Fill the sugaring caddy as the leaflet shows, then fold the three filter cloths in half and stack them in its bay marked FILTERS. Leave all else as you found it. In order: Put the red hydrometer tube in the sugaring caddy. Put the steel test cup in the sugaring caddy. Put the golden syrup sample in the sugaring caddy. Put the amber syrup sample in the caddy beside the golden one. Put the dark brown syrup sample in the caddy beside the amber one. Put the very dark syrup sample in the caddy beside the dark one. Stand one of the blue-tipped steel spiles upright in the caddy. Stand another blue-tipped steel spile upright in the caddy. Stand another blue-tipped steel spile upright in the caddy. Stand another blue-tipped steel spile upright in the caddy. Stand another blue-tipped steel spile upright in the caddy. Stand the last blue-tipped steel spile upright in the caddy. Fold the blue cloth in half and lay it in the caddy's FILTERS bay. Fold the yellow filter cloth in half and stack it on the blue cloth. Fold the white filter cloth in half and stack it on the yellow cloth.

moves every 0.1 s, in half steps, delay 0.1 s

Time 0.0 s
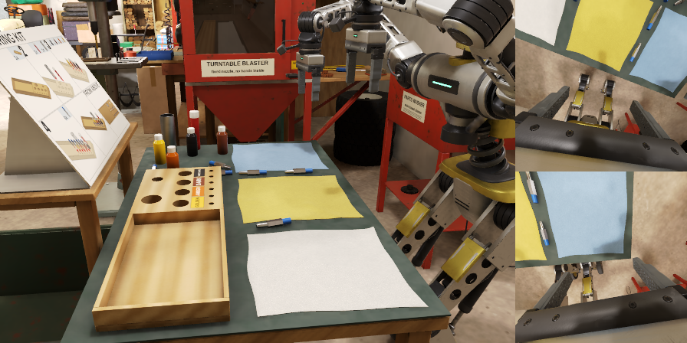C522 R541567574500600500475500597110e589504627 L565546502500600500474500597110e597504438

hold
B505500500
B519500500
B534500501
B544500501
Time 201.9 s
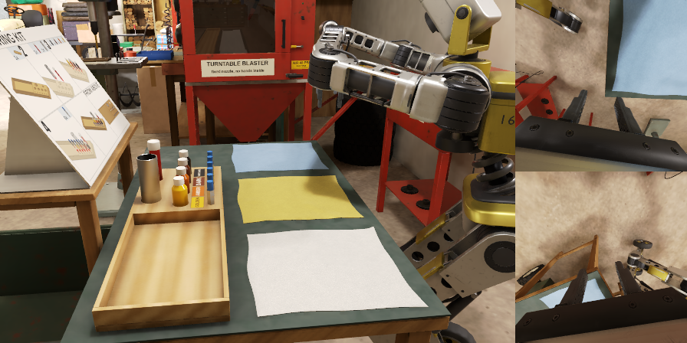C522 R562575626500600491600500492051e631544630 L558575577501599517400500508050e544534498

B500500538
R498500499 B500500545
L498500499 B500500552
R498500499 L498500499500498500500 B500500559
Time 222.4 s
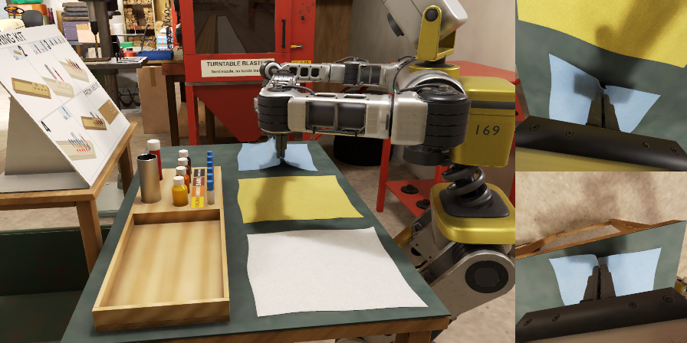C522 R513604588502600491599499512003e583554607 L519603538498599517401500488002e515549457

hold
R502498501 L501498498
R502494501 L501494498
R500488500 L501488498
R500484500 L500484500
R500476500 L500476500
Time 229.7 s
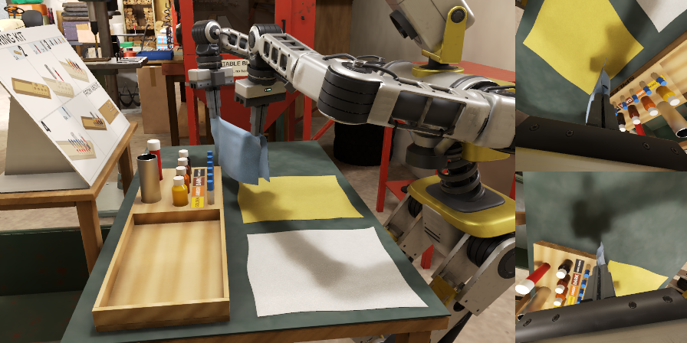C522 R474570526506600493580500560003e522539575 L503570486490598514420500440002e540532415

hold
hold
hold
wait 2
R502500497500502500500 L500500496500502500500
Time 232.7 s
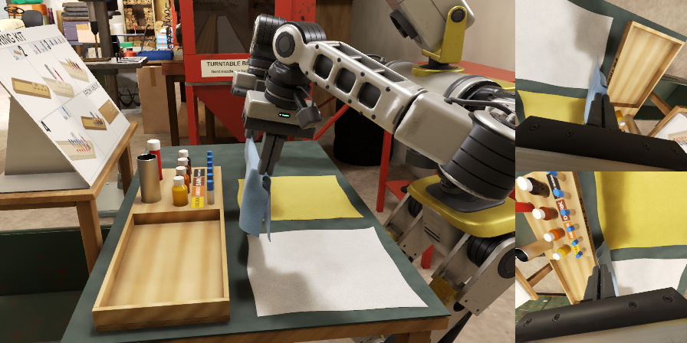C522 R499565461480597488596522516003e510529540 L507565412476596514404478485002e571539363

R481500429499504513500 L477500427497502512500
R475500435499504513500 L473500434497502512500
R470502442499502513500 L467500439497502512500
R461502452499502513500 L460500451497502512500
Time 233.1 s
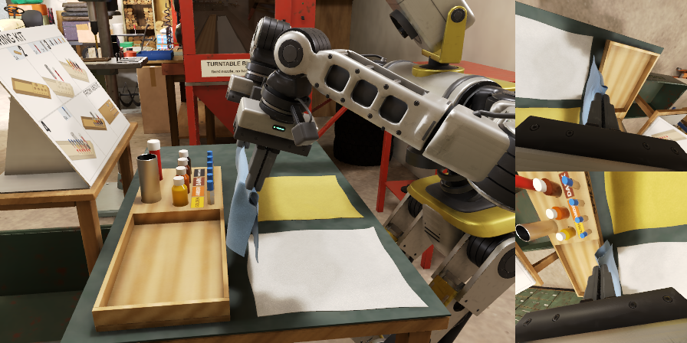C522 R495565447471595487594530513003e510528526 L502565397468594513406469487002e578542359

R452502463499502513500 L453500461499500513500
R445502475499500513500 L446502473499500513500
R440502484499500513500 L441502482497500512500
R434502489499500513500 L435502490497500512500
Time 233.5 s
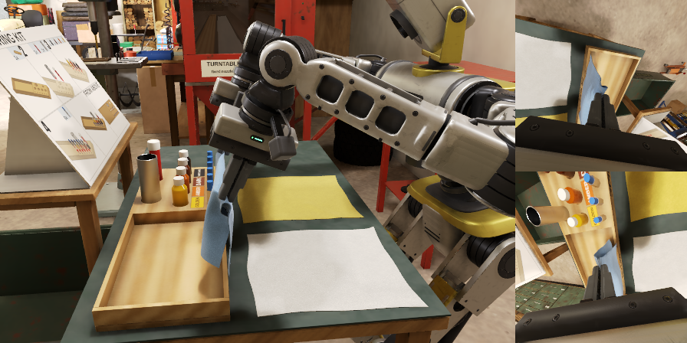C522 R485565439463592486591539512003e511527518 L491565389459590513409461488002e577543359

R433504491499500513500 L433502491497498512500
R432504493499500513500 L433502491497498512500
R430502494499500513500 L433502494497500512500
R432502493499502513500 L435502495499500513500
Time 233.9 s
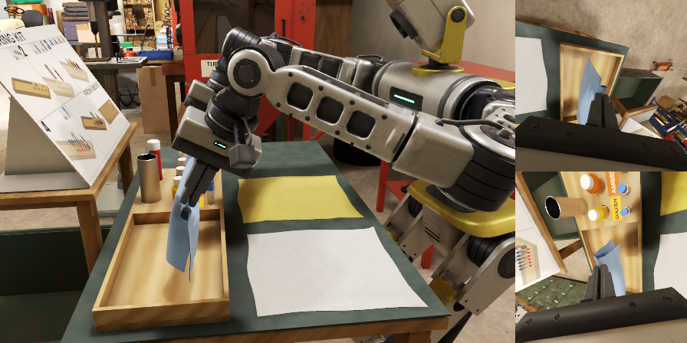C522 R471566437455588485588547511003e512529515 L477566387452587511412453489002e570543364

R433504494500502512500 L436504493499500513500
R438506494500500512500 L439504492498500511500
R442506495498500511500 L444506496499500509500
R447508495499500509500 L448506496499498509500
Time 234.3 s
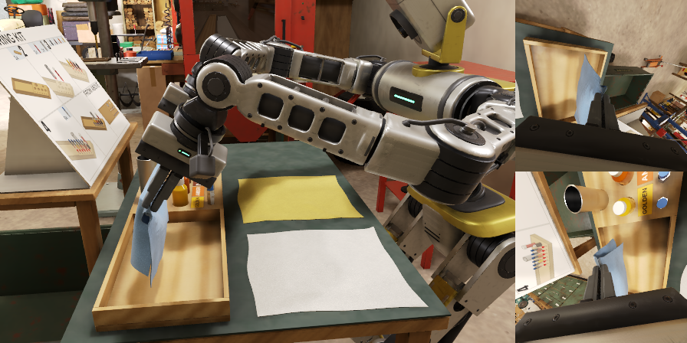C522 R459567435449584485584553511003e512530511 L465567386446583511416447489002e563544369

R451508495500500507500 L454508495497498508500
R455510496500500507500 L457508494499500506500
R457512497 L460508496499500506500
R462512497500500504500 L464508497
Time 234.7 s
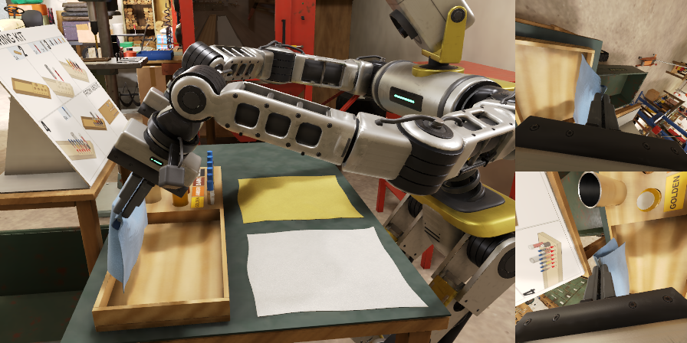C522 R448569434444581484581558510003e513533506 L454569384441580511419442490002e556544376

R466510498500500504500 L469510497498500503500
R473508497 L473506497
R478506498501500503500 L479504496
R487504499 L486502496501500503500
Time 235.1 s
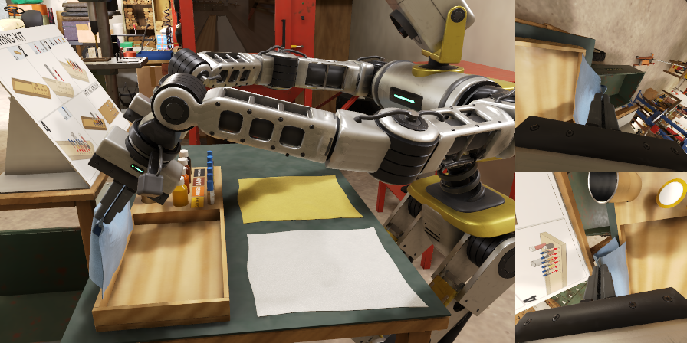C522 R442570433443580483580559510003e515535500 L448571384440579510420441490002e551543383

R491502499 L491502499
hold
R497500501
hold
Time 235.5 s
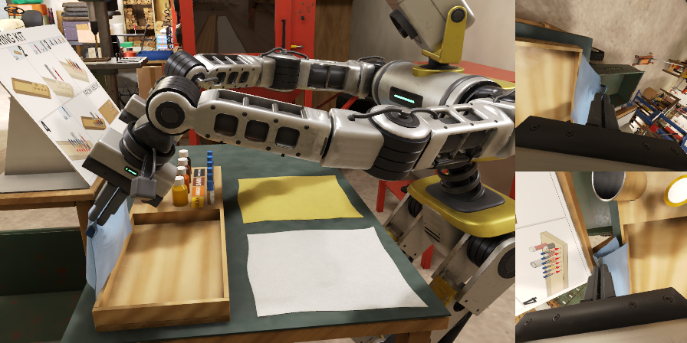C522 R440571433442580484580560510003e516536498 L446571384439579510421440490002e549543385

L501500498
hold
hold
hold
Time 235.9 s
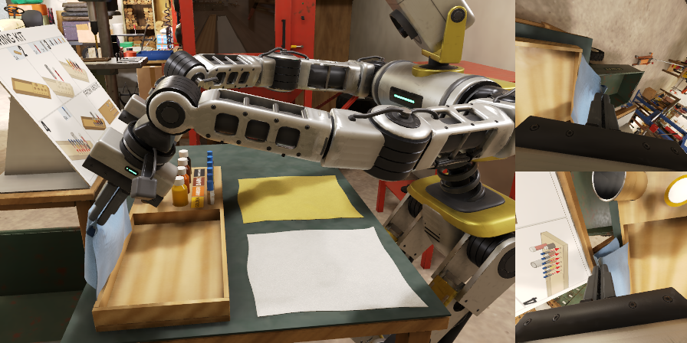C522 R439571433442580484580560510003e516536498 L446571384439579510421440490002e550543385

hold
hold
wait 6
R503500502 L502500501
R505502503 L505502503
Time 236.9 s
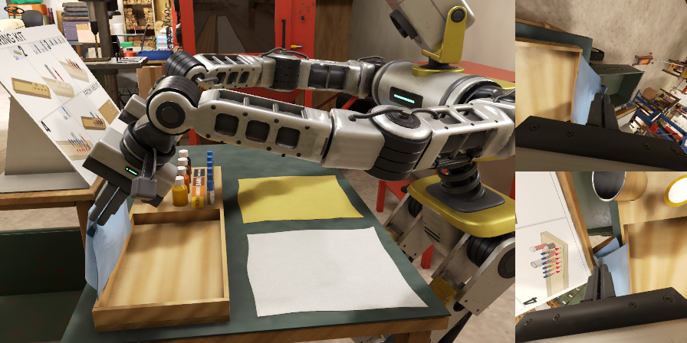C522 R440571433442580484580560510003e516536498 L446571384439579510421440490002e550543385

R508504505 L510506504
R514508508 L516508505
R518512509 L517512506
R519516507 L517516506
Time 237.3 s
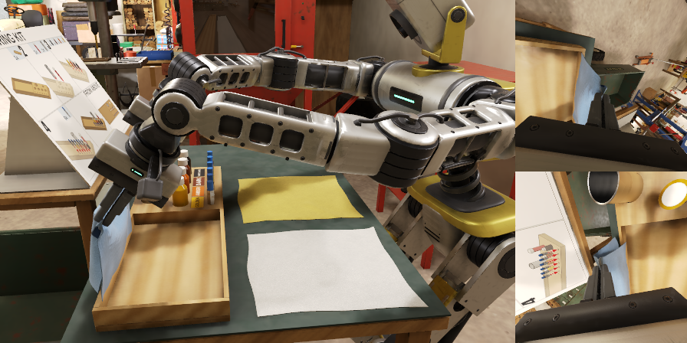C522 R441572434442580484579560511003e515536502 L448572385439579510421440490002e552544382

R517522506500502500500 L517522506
R517524506 L518524504
R518524504 L518526504
R518526504 L520524503
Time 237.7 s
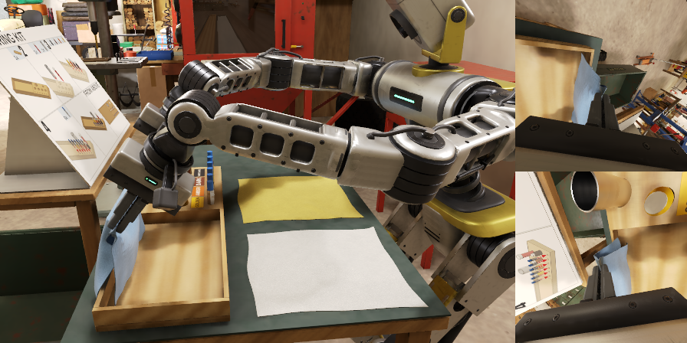C522 R445576435442580484579560510003e512537507 L452576386439579510421440490002e556548376

R521526504501500498500 L522526502499498497500
R523526505 L522526502
R525526506499500497500 L524526503499500497500
R526528504500500496500 L525528501
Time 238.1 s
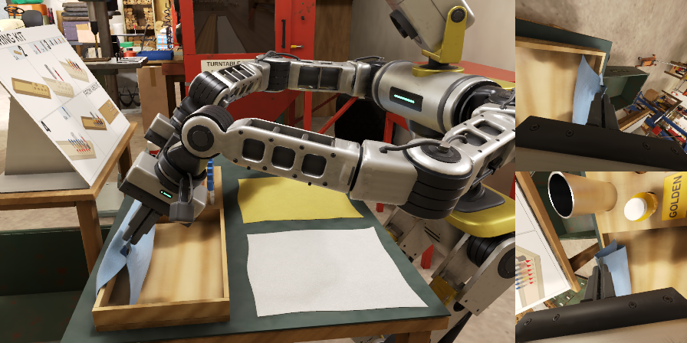C522 R450582436442580484580560510003e511539511 L456582387440579510420441490002e560551372

R524526503 L525526501500500496500
R524526503502500497500 L525526501
R524528503 L525526501
R524528503499500497500 L525528501499500497500
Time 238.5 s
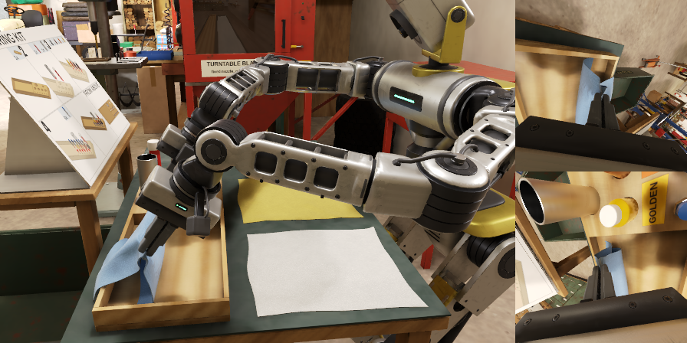C522 R455587437444582484581557510003e510541514 L462587387442581510419443490002e564554369

R526526504499500497500 L525528501500500496500
R525526506 L524526503500500496500
R524526503502500497500 L525526501
R524526503 L525528501499500497500
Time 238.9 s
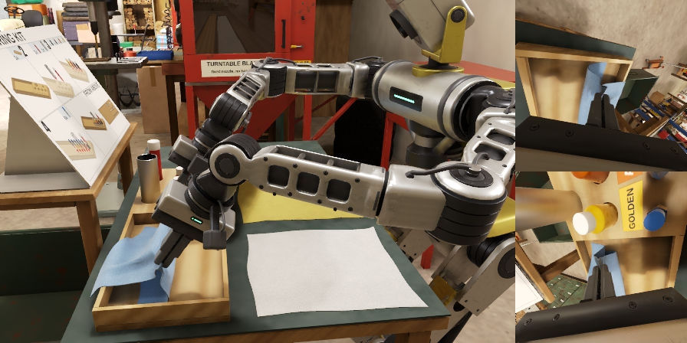C522 R461593438446582484582556510003e509543516 L467593388444582510417445489002e568556366

R526526504500500496500 L525526501500500496500
R525526506 L524524503500500496500
R524522503500500496500 L524522503500500496500
R524520503501502494500 L525520501500500496500
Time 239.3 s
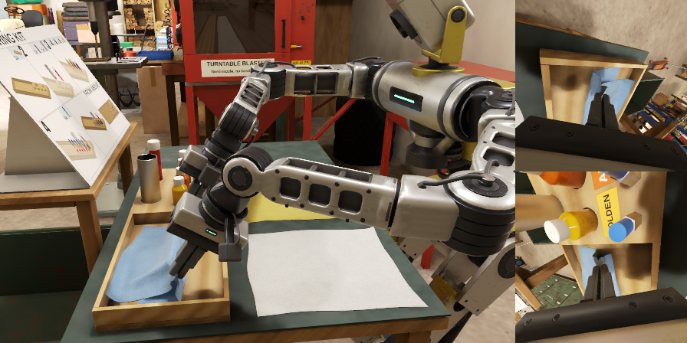C522 R466599438448584484584554511003e509545518 L472599389446583510416447489002e571558364

R523516505501502494500 L524518503501500494500
R523514505501500494500 L522516502500500493500
R520514503501500494500 L521512501500500493500e509494494
R518512502 L519510500
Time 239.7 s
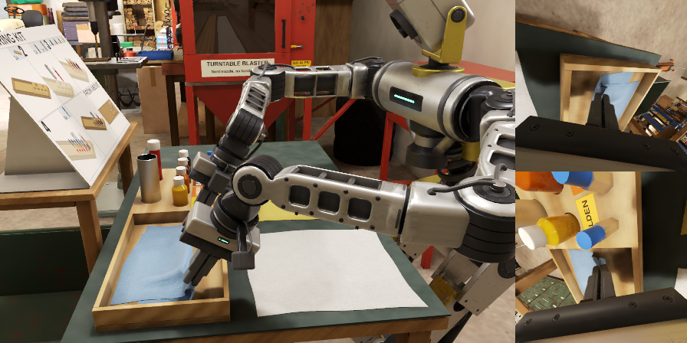C522 R471602439452586485586550511003e509546518 L477603389449585511414450489002e574559362

R513508501502500497500 L512508500499500497500
R508504503 L507506500499500497500
R503502502 L504502500
hold
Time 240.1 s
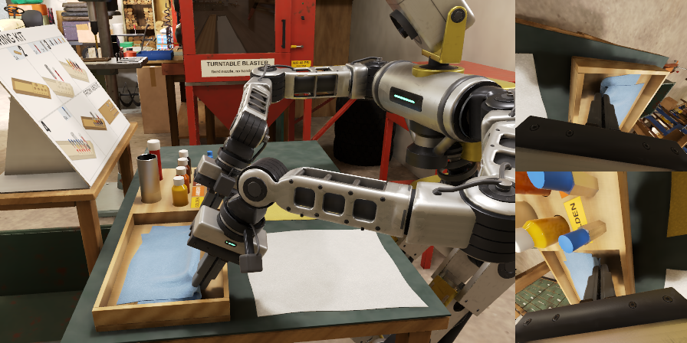C522 R474604439454587486587548511003e509547518 L480604390451587511413452489002e575559361

hold
hold
R500500500500500500518 L498500499500498500518
hold
L500500500500500500500
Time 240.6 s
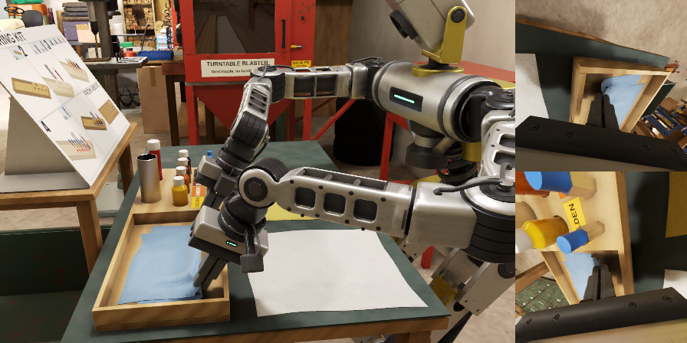C522 R474604439454587486587548511011e509547518 L480604390452587511413453489010e575559361

R500500500
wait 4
R502498501 L503496499
R504494500 L506492499
R506488501 L508482498
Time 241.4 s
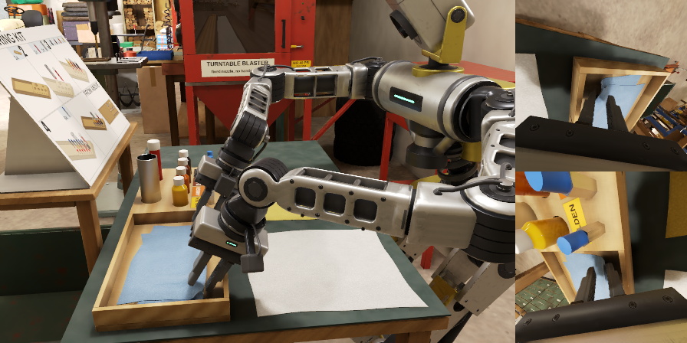C522 R474604440454588486587548511021e509547519 L481604390452587511413453489020e576559361

R508484503 L510476499
R508480503 L507472497
R509476501 L498470496500500500496
R506474501501500498500 L482472498
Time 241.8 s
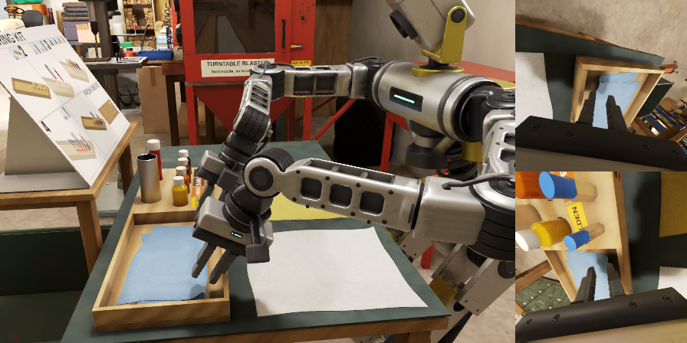C522 R476601440454587486587548511021e509545519 L482600389451587511413452489020e577557360

R500476500499500497500 L467476500501500498496
R489480498499500497500 L451482500
R482482496500500496500 L442490499500502500497
R478484493 L440498498
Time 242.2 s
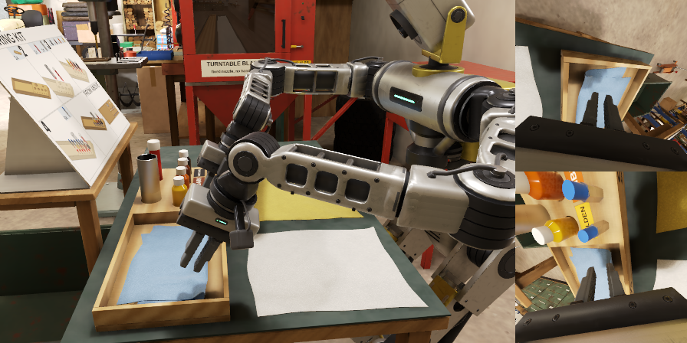C522 R476596440455588485588547511021e509543520 L477595389452587511412453488012e571555363

R475484491500500496500 L441504496500500500500
R472486492 L439512495
R474486493499500497500 L440516494500500500492
R478488493499500497500 L447516495
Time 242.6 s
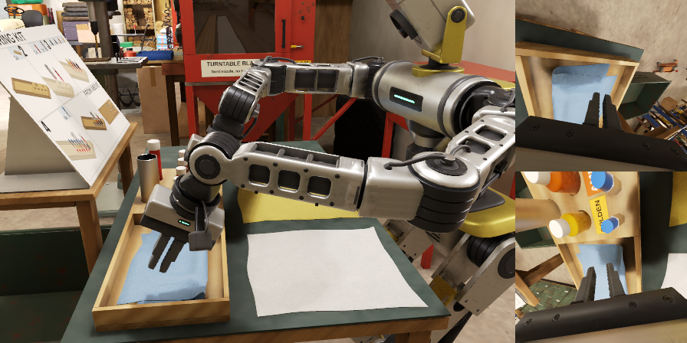C522 R470593439458590486589544511021e509542517 L463595388453587512412454489008e560555372

R482490496501500498500 L455512496
R488494497501500498500 L469508497
R494496499 L480506497
hold
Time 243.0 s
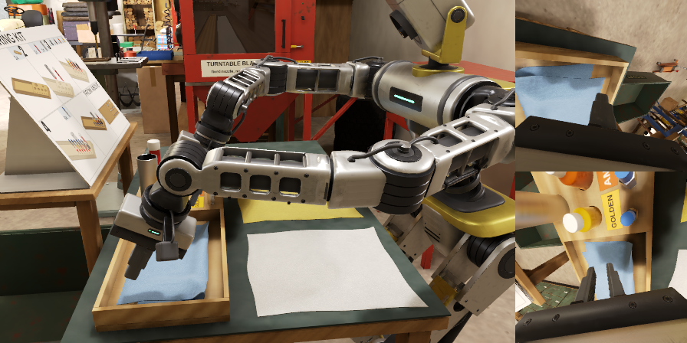C522 R466591437460590486590542511021e510541514 L453598387453587512412454489000e551554383

hold
hold
hold
L497504501
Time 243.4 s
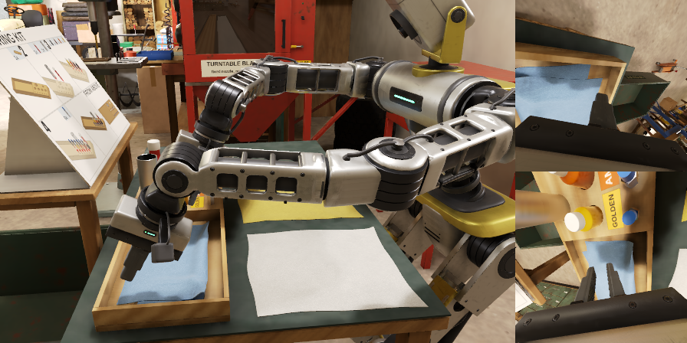C522 R466590437460590486590542511021e510541514 L452598387452587512412454489000e550554384

L496508500
L492516502
L490522501499498502500
L489524503
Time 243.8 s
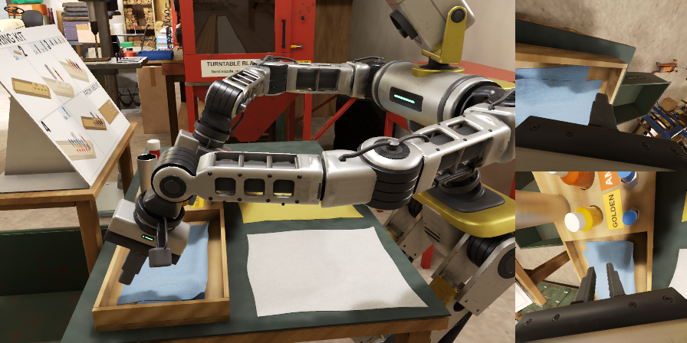C522 R466590437460590486590542511021e510541514 L451601387452587512412454489000e549554386

L489522503
L492516502
L494510501
hold
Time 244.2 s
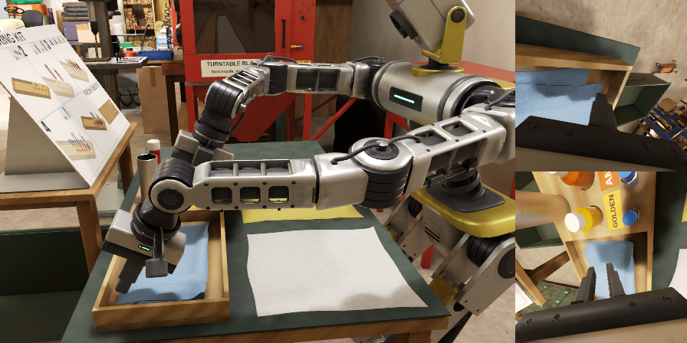C522 R466590437460590486590542511021e510541514 L449605387452587511413453489000e547556390

hold
hold
L500502500
hold
L500502500
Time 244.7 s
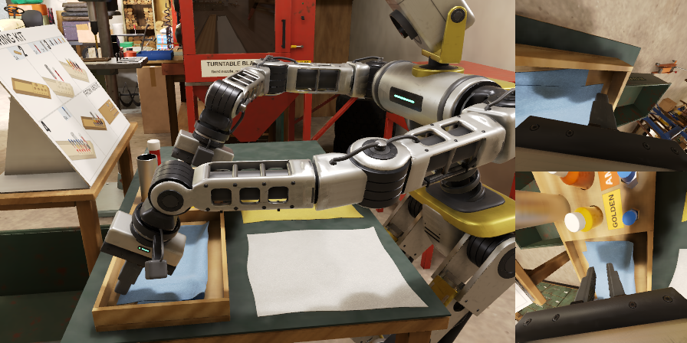C522 R466590437460590486590542511021e510541514 L449605387452587511413453489000e547556391

L500502500
hold
L500502500
L500502500
L500504500
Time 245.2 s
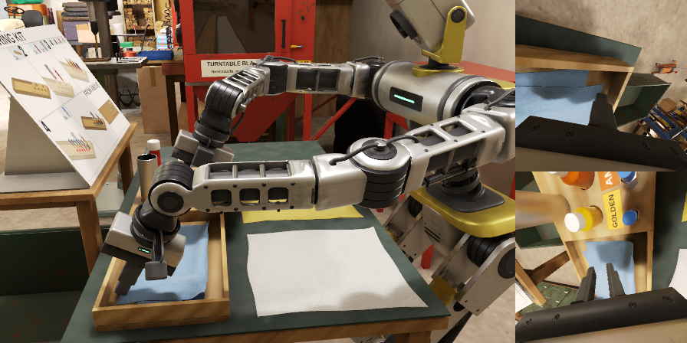C522 R466590437460590486590542511021e510541514 L449606387452587511413453489000e547556391

hold
L501502498
L503500495
L507502493
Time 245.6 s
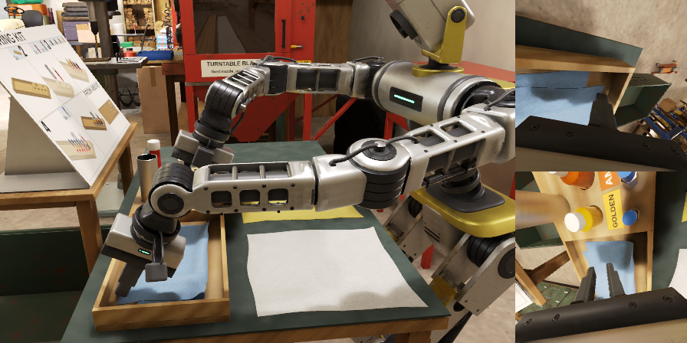C522 R466590437460590486590542511021e510541514 L449606387452587511413453489000e547556391

L508502491
L508502491
L508502491
L508504491
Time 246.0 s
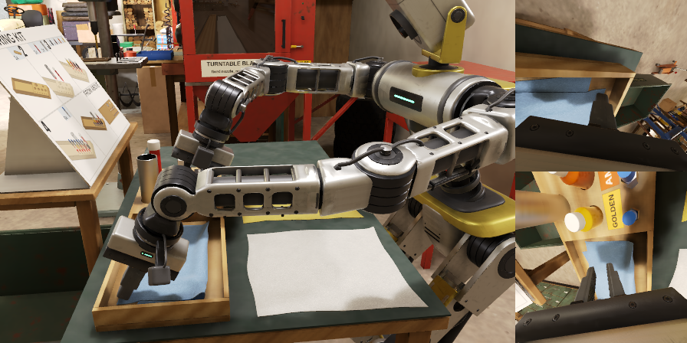C522 R466590437460590486590542511021e510541514 L450607386452587511413453489000e549557388

L506504490
L506504490
L507504488
L509504489
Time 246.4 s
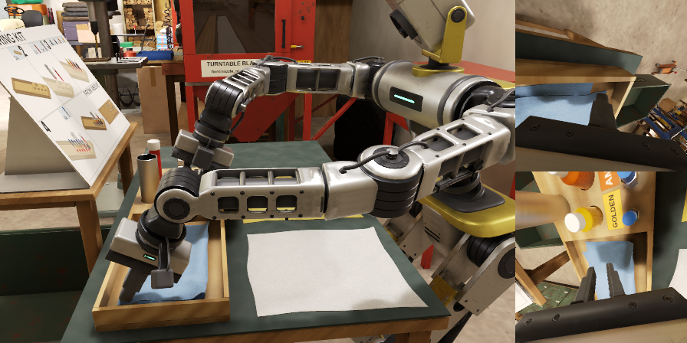C522 R466590438460590486590542511021e510541514 L452607384451587511413452489000e550557386

L509504489
L509506489500500500500
L509506489
L506506490
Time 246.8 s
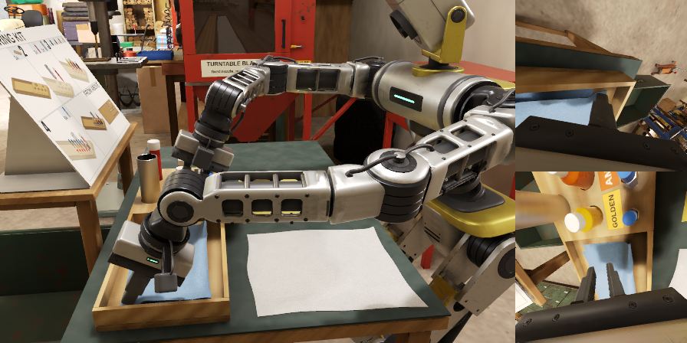C522 R466590438460590486590542511021e510541514 L453607382451586511413452489000e552558383

L504506493
hold
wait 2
L501500498
L500496500499500497500
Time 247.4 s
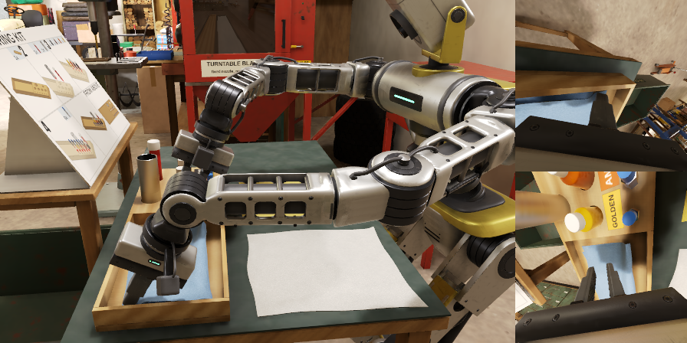C522 R466590438460590486590542511021e510541514 L454607382451586511413452489000e553558382

L498490503
L494484510501500498500
L488488519501500498500
L484496525
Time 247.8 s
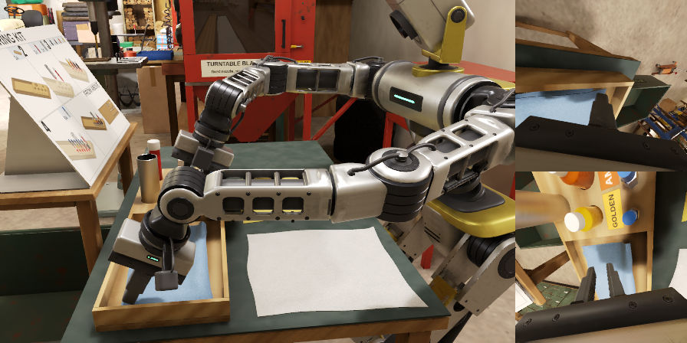C522 R466590437460590486590542511021e510541514 L453605382452587511412453489000e552557383

L488506523
L492510516
L495512508
L497510505
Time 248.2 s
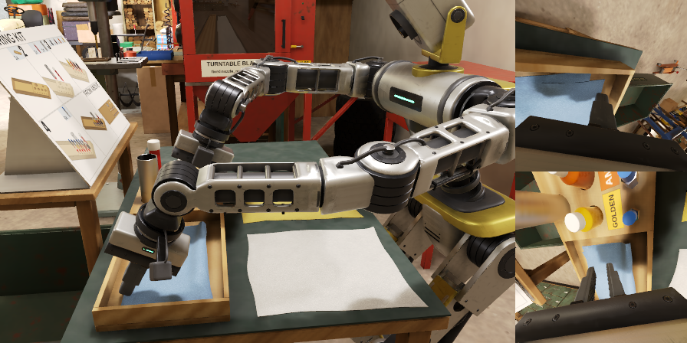C522 R466590437460590486590542511021e510541514 L451605387453587512412454489000e549556388

L499506502
hold
hold
L500502500
hold
L500504500
hold
hold
L500506500
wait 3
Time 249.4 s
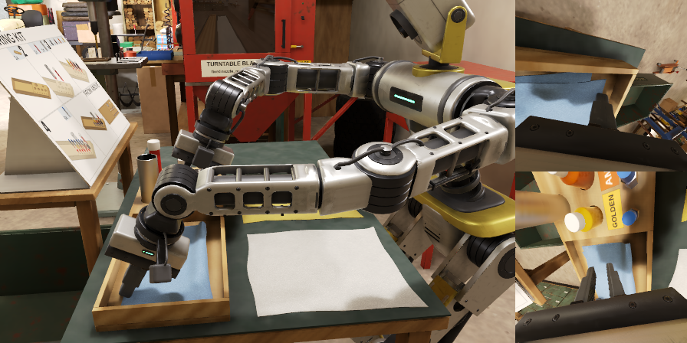C522 R466590437459590486590542511021e510541514 L450607387452587511412453489000e548557388

L501506498
L503504495
L505506492
L507506488
L508506486
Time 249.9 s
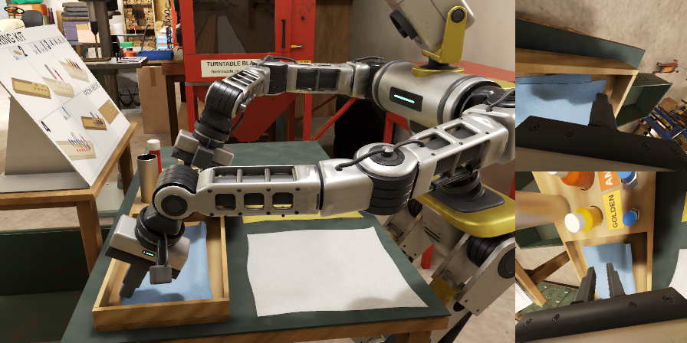C522 R466590438460590486590542511021e510541514 L451607387452587512412453489000e549557388

L508506486
L508506486
L508506486
L508506486
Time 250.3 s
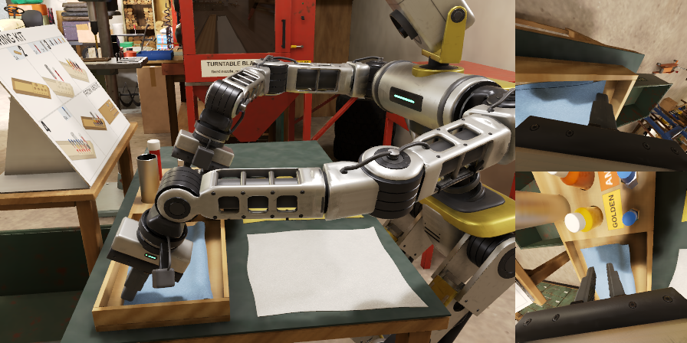C522 R466590438460590486590542511021e510541514 L452607385452587512412453489000e550558385

L507508488
L507508488
L508508486
L510508485
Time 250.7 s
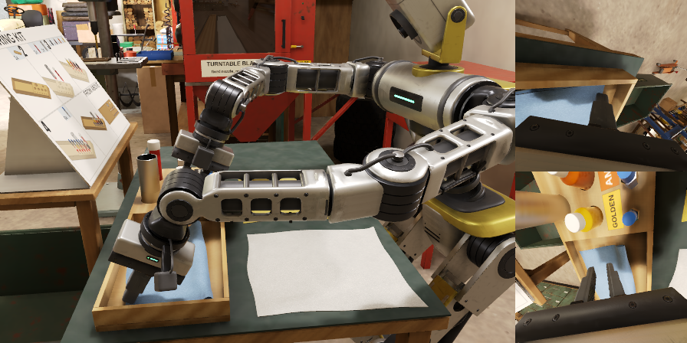C522 R466590438460590486590542511021e510541514 L453607384452587512412453489000e551558384

L508508486
L507508488
hold
hold
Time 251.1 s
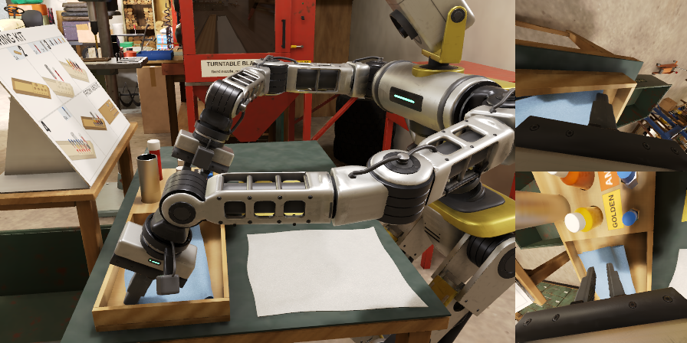C522 R466590438460590486590542511021e510541514 L454607382452587512413453489000e552558382

hold
R501498498 L506506494
R501492498 L506502494
R506486499 L507492497
R509480501501500498500 L507482500499498497510
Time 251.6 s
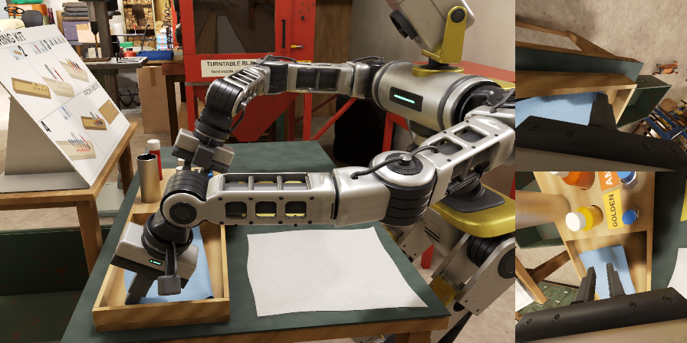C522 R466589437460590486590542511021e510541514 L455607381452587512412453489000e553558382

R514474504500500496500 L514468504499500497506
R522472507500500496503 L521458508499500497509
R534472514501500494500 L531452510499500497500
R545474519501500491504 L543450515500500496505
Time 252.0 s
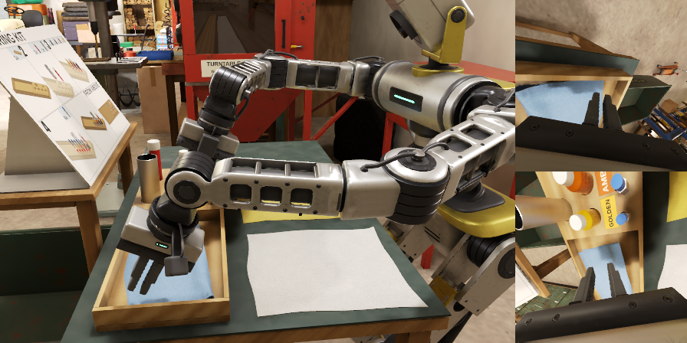C522 R470584438462591486591540512024e510538515 L458599383454588511412455489008e555555378

R555480525500500488500 L556452520500500493500
R562486529501500487504 L566458527501500491506
R567492537502500485500 L574468532503500488500
R571498542502500485503 L579474535504500486506
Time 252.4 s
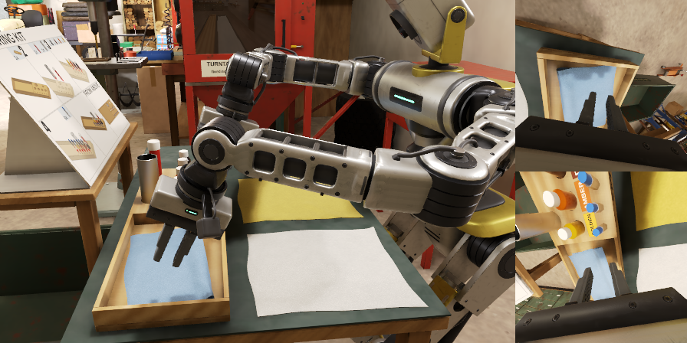C522 R482580444470594487594532512032e509536521 L471590387458590511409459488020e563552369

R570502546502500485500 L583480540502500485500
R564504552502500485500 L585486541503502483506
R558508558502500485500 L584490543503502483500
R551512562503500488500 L583492545503500483503
